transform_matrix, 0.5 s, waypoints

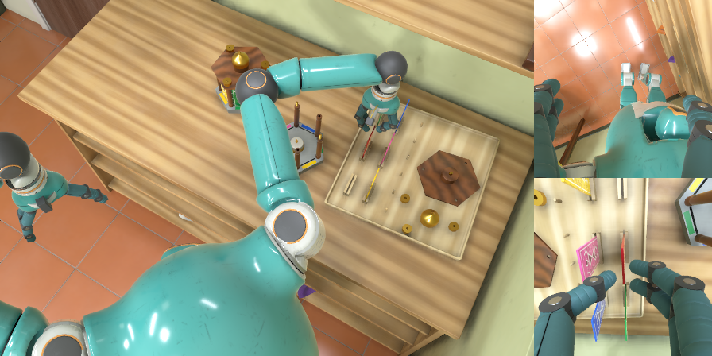R 285 -599 147, 0 0 -100, 80 60 0, 14, tips 0 -16 145, 12 15 147, -12 15 147. L 300 146 377, 0 0 -100, 0 -100 0, 126, tips 0 75 145, 12 -74 147, -12 -74 147. Base. Camera -225 -51 1257, 41 -19 -89, -47 -88 -3
right matrix: -0.596 0.803 -0.004 0.285 0.803 0.596 0.000 -0.599 0.002 -0.003 -1.000 0.147; gripper: 0.014; thumb: 0.000 -0.016 0.145; index: 0.012 0.015 0.147; middle: -0.012 0.015 0.147
left matrix: 1.000 0.000 0.002 0.300 0.000 -1.000 0.001 0.146 0.002 -0.001 -1.000 0.377; gripper: 0.126; thumb: 0.000 0.075 0.145; index: 0.012 -0.074 0.147; middle: -0.012 -0.074 0.147
base: 0.000 0.000 0.000

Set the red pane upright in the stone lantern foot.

right matrix: -0.589 0.808 -0.004 0.285 0.808 0.589 0.000 -0.598 0.002 -0.003 -1.000 0.109
left matrix: 1.000 0.000 0.002 0.300 0.000 -1.000 0.001 0.146 0.002 -0.001 -1.000 0.376
